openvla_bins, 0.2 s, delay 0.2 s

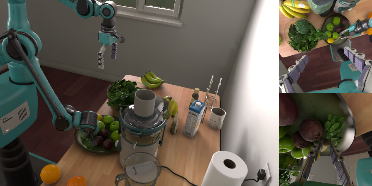R -258 208 1181, -18 37 91, -98 3 -21, 32. L -157 -147 1122, -9 83 54, -36 48 -80, 116. Camera 878, 9 -83 -55

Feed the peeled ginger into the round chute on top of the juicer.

128 128 128 128 128 128 34 128 128 128 128 128 128 255
